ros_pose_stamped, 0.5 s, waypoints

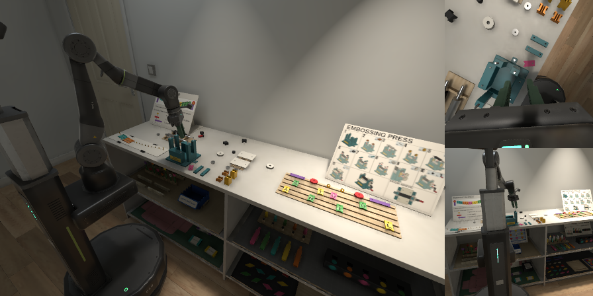R 414 -245 190, 12 -18 -98, -85 -53 0, 31. Base. Camera -313 -930 654, 75 45 -49, 52 -85 1
pose: {position: {x: 0.4140, y: -0.2452, z: 0.1897}, orientation: {x: 0.870, y: -0.481, z: 0.098, w: 0.052}}
gripper: {position: 0.0310}
base: {forward: 0.0000, left: 0.0000, turn_left: 0.000}

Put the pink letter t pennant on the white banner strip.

pose: {position: {x: 0.3970, y: -0.2881, z: 0.1883}, orientation: {x: 0.948, y: -0.233, z: 0.209, w: 0.052}}
